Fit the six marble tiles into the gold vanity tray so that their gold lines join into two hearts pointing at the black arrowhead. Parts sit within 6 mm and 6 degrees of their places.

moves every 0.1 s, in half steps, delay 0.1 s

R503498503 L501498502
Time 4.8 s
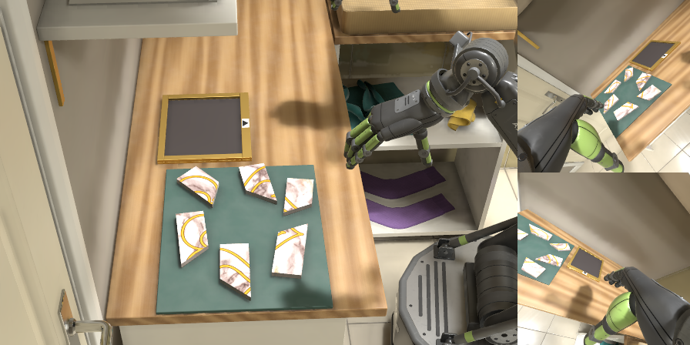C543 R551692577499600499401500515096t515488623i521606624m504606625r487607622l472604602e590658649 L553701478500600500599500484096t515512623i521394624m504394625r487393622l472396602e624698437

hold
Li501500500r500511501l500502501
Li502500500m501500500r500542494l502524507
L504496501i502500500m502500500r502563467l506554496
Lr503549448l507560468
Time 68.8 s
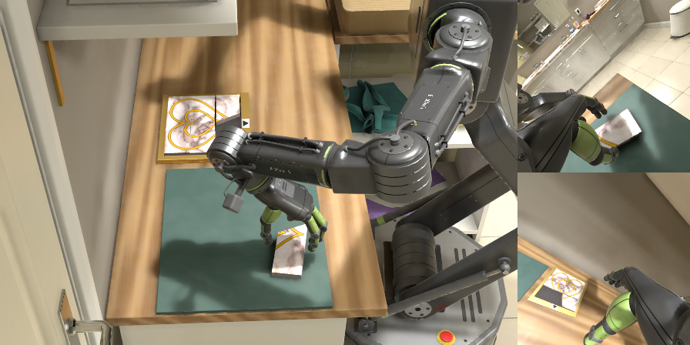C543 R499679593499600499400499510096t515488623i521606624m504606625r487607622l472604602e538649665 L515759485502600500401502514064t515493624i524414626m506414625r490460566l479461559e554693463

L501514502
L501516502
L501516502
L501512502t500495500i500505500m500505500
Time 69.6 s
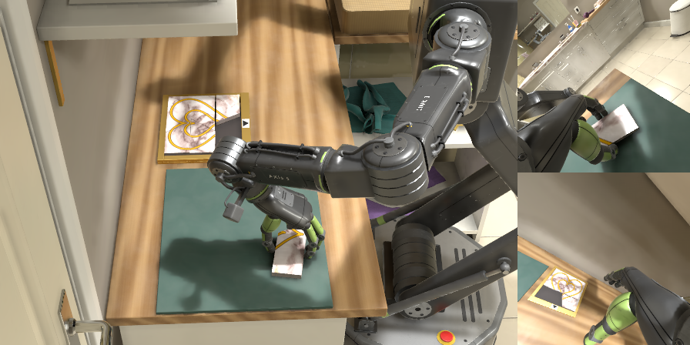C543 R499679593499600499400499510096t515488623i521606624m504606625r487607622l472604602e538649665 L515765486502600500401502514053t515488624i524420626m506419625r490460566l479461559e553695464

Lt500501500i500505500m500501500
Lt500495500i500502500m500501500
L504496501t500488499i500503499m500503499r500499498l501499498
L504486501t501483498i499505499m500506499r500500497
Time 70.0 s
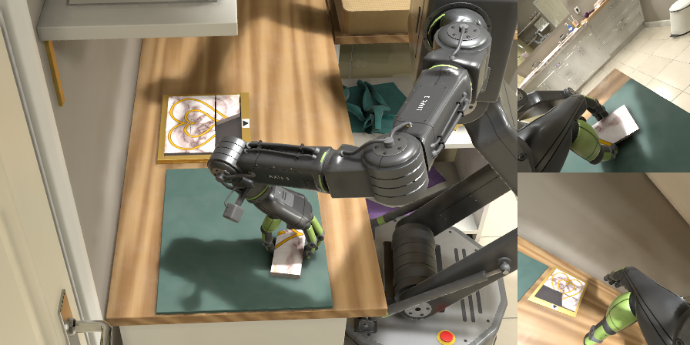C543 R499679593499600499400499510096t515488623i521606624m504606625r487607622l472604602e538649665 L515765486502600500401502514051t515487624i524422626m506421625r490460566l479461559e553695464

L501476502t501485498i499506499r500500497l501500497
L500464506t501485498i499509499m500509498r500500497l500500497
L498456514r500500497e498482499
L489460538499498502500r500500497l500500498
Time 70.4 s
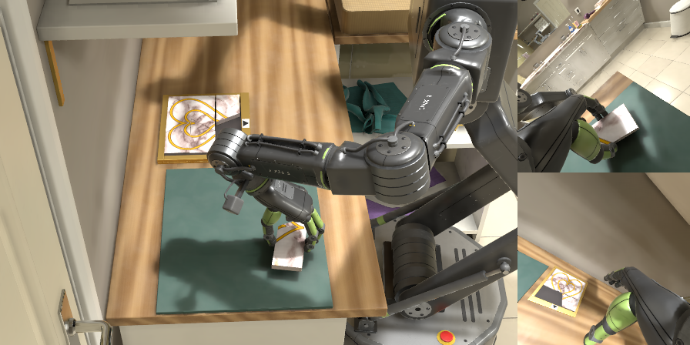C543 R499679592499600499400499510096t515488623i521606624m504606625r487607622l472604602e538649665 L515760486502600500401502514049t515485624i523422625m506421625r490460562l479460556e553694464

L477470566499496502500r500500497l500499498
L468484595499496502500
L461492614501494502500r500499498l500499498
L458496623501492504500
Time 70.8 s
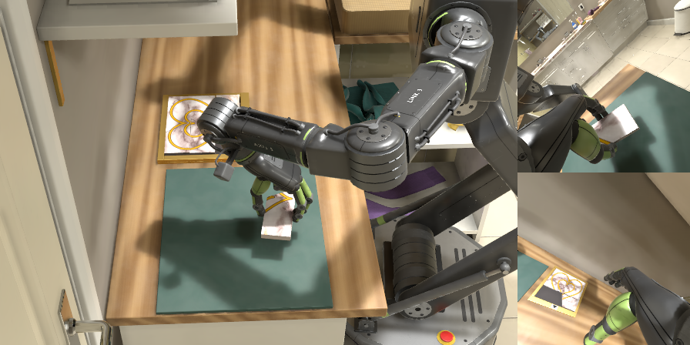C543 R498679593499600499400499510096t515488623i521606624m504606625r487607622l472604602e537649665 L509755502500600499401501511049t515486624i524422625m506422625r490460559l479460553e546692468

L459498626501492504500e426500568
L459500626501492504500r499499498l500499499e430500575
L457502627501492504500e431506586
L460508624501494504500e438510590
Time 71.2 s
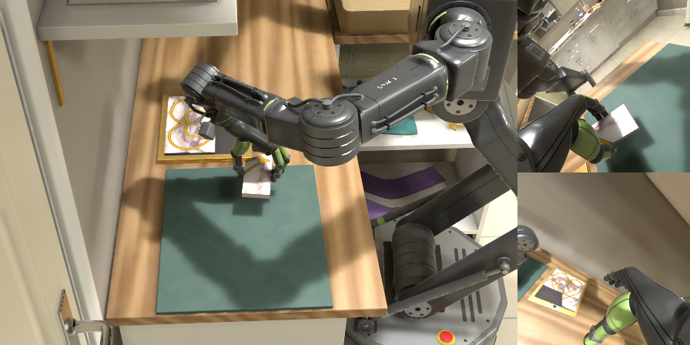C543 R499679593499600499400499510096t515488623i521606624m504606625r487607622l472604602e537649665 L499755530498600499400498505049t515486624i524422625m506422625r490459557l478459552e529693483

L460512624501494504500r500498499l500500499e444512598
L458512621501492504500e451512604
L460510615503492505500e462512601
L468512597e473514592
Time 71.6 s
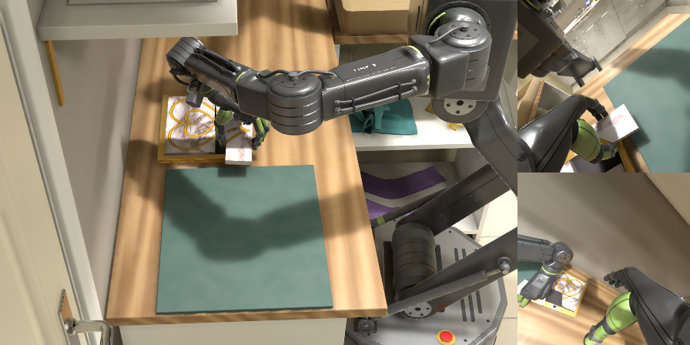C543 R498679593499600499400499510096t515488623i521606624m504606625r487607622l472604602e538649664 L490758556496600499400496499049t515486624i524422625m506422625r490457556l478458551e517695505

L476512574501496504500e482512576
L487508544
L494504521
L498502506
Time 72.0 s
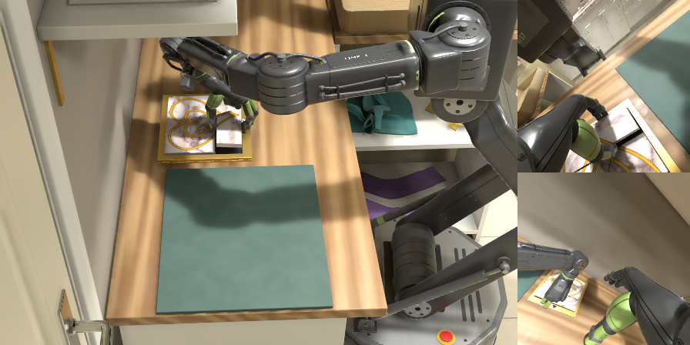C543 R499679593499600499400499510096t515488623i521606624m504606625r487607622l472604602e538649664 L485760570494600499400494497049t515486624i524422625m506422625r490457555l478458551e512698521

hold
hold
hold
hold
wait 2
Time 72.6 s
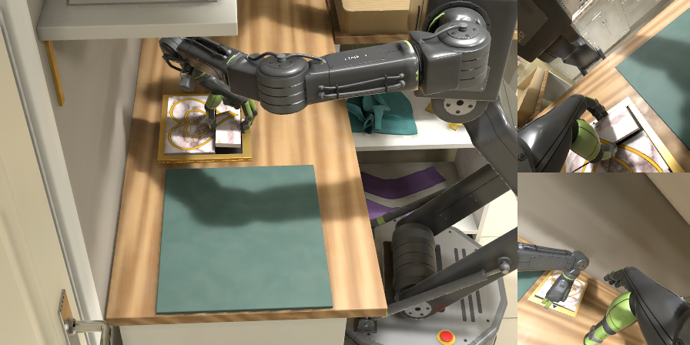C543 R499679593499600499400499510096t515488623i521606624m504606625r487607622l472604602e538649664 L484761571494600500400494497049t515486624i524422625m506422625r490457555l478458551e512698522

L502496499
hold
L502498499
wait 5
L504498501
L504500501502498501500
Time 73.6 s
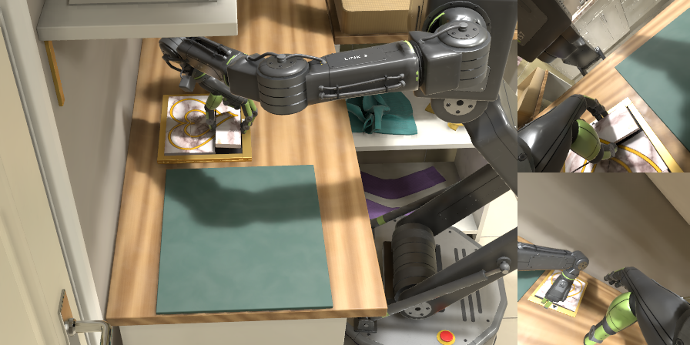C543 R499679593499600499400499510096t515488623i521606624m504606625r487607622l472604602e538649664 L484761570494600500400494497049t515486624i524422625m506422625r490457555l478458551e512698522

L504504501
L504506501
L502506501
L502508501
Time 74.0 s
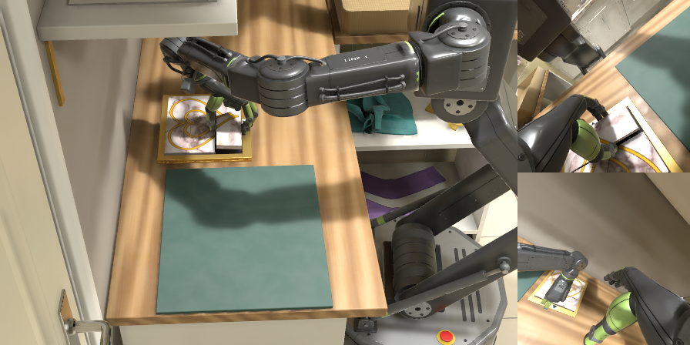C543 R499679593499600499400499510096t515488623i521606624m504606625r487607622l472604602e538649664 L485762571494600500400494496049t515486624i524422625m506422625r490457555l478458551e512699521

L502506501
L502502501
L502500501
hold
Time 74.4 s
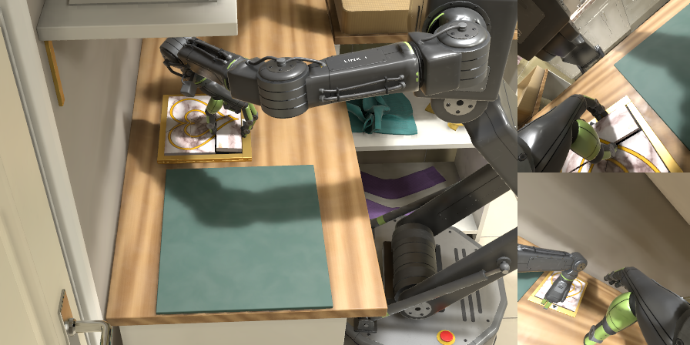C543 R499679593499600499400499510096t515488623i521606624m504606625r487607622l472604602e538649664 L485764571494600500400494496049t515486624i524422625m506422625r490457555l478458551e513700522

hold
Lt502489499i500506500m499506499
Lt500496500i500502500m500502500
Lt500501500i500499500m500499500
Lt500503500i500497500m500497500
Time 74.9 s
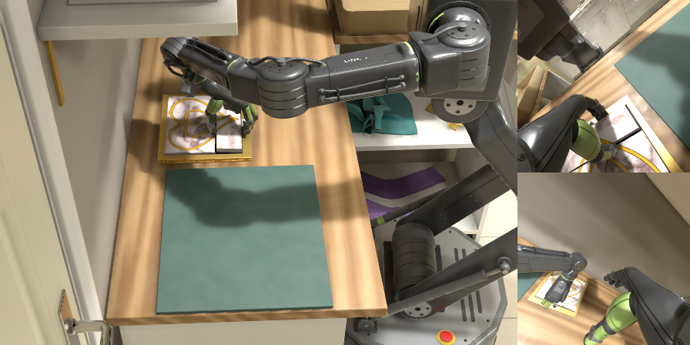C543 R499679593499600499400499510096t515488623i521606624m504606625r487607622l472604602e538649664 L485764571494600500400494496050t516486625i524422626m506421625r490457555l478458551e513700522

Lt500505500i500495500m500495500
Lt500506500i500493500m500493500r500502504l501501504
Lt499504500i500493500m500495500l500501503
Li500494500m500497500r500502507l501502505
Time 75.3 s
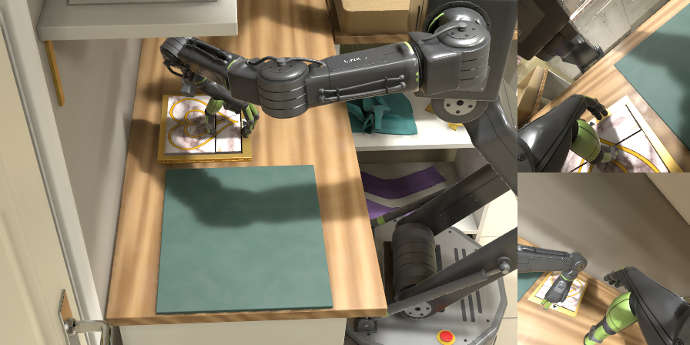C543 R499679593499600499400499510096t515488623i521606624m504606625r487607622l472604602e538649664 L485764571494600500400494496060t516491625i524417626m506416625r490457557l478459552e513700522

L502496501i500497499r500500504l500500503
L502488501t500499500m500499500r500500504l500500503
L504474501t500499500i500501500l500500502
L506454500i500502501m500501500r500500502
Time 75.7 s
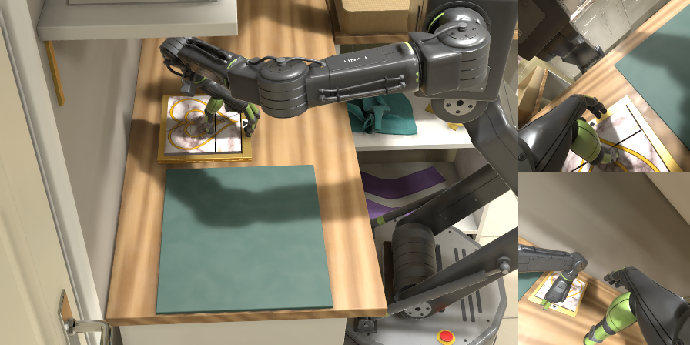C543 R498679593499600499400499510096t515488623i521606624m504606625r487607622l472604602e538649664 L485763571494600500400494496065t515493625i524411625m506414625r490459563l478460557e513699522

L510436501m500501500r500500502l501500501
L518422503i500502500l501500501e499460489
L526416503r500501501e502454486
L532422505l500501501e505458483
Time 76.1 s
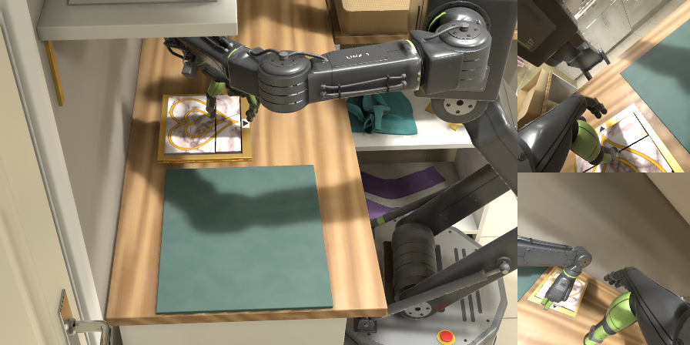C543 R499679593499600499400500510096t515488623i521606624m504606625r487607622l472604602e538649664 L487750571494600500400494496063t515492625i524414626m506414625r490459565l479460558e513693519

L534432506
L530448505
L524466503
L514482502
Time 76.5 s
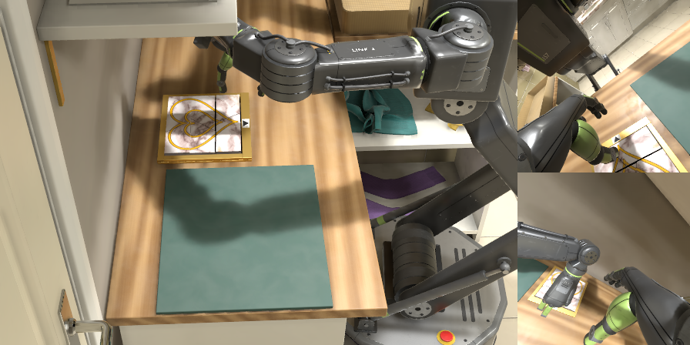C543 R499679593499600499400499510096t515488623i521606624m504606625r487607622l472604602e538649664 L493736572493600500400493496063t515492625i524414625m506414625r490460566l478461559e514686515

hold
hold
hold
hold
